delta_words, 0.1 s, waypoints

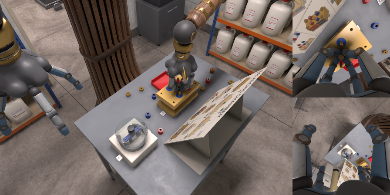R -309 444 339, 0 100 0, 72 0 69, 195, tips 0 -110 179, 109 0 179, 0 109 179, -109 0 179. L 119 695 629, 0 100 0, -71 1 -71, 13, tips 0 16 178, 16 0 178, 0 -17 178, -17 0 178. Base. Camera 816, -4 78 63, 100 5 0

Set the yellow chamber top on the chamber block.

R right 0t500500500i500500500m500500500 L right 1 down 1 tipaway 0 close 13t500477484i466500476m501534476r532500477 B500500500
